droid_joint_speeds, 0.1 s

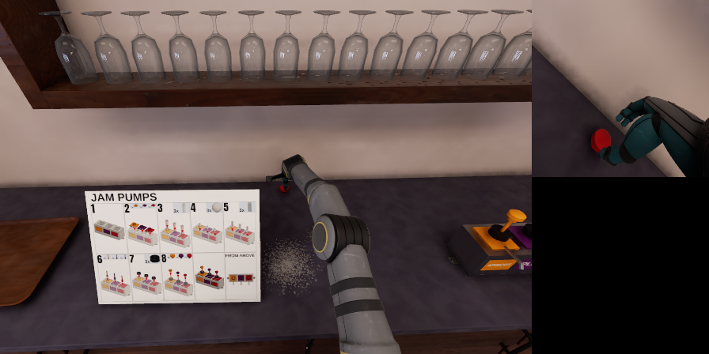R joints 2 66 17 42 -34 30 25, 750 52 53, 16 -1 -99, 99 -5 16, 48, tips 13 9 105, 18 69 105, 4 70 105. Torso joints 578. Base. Camera 26 156 662, 78 -3 -63, -4 -100 0

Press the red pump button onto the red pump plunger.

[-0.04, 0.16, -0.03, -0.14, 0.00, -0.03, 0.00, 0.40, 0.000, 0.000, 0.000, 0.000, 0.000, 0.000, 0.000, 0.000, 0.000, 0.000, 0.000, 0.000, 0.00]
